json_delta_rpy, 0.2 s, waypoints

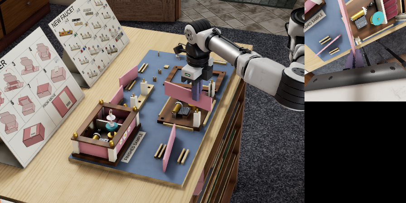R 508 211 157, 0 0 -100, -8 -100 0, 4. Base. Camera -72 1401 1060, 44 -69 -57, -86 -52 -2

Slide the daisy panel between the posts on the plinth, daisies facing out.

{"arm": {"position": {"x": 3.7, "y": -19.2, "z": 5.8}, "rotation": {"roll": -0.2, "pitch": -0.2, "yaw": -19.8}, "grip": 0.00}}
